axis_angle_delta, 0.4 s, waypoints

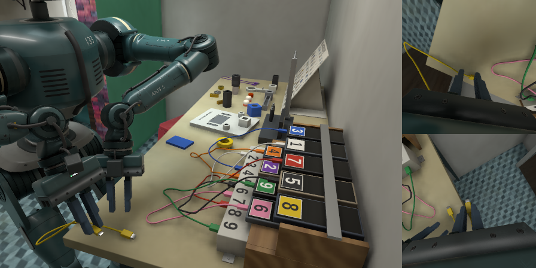R 390 -211 92, 42 -1 -91, -4 -100 0, 11. L 351 -107 45, 22 -32 -92, 82 58 0, 24. Base. Camera 789 -468 503, -47 76 -45, 85 52 1

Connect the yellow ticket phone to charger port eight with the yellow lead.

right position: 0.1 -0.1 0.1; rotation: 0.04 -0.14 0.99 1.0; gripper: 0.0
left position: 0.0 0.0 -0.1; rotation: -0.06 -0.01 -1.00 0.1
base: 0.0 0.0 0.0
